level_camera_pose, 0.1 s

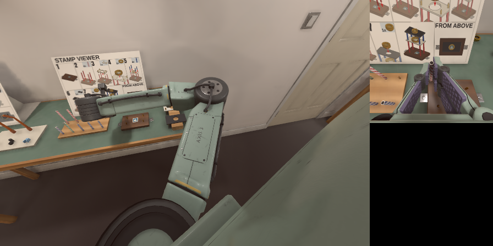R -329 403 498, -18 57 80, 98 0 21, 6. Base. Camera 514, 0 74 68, 100 0 0
R418601375482557580598500521006 B500500500

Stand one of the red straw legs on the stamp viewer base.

R432600376483557580598500521000
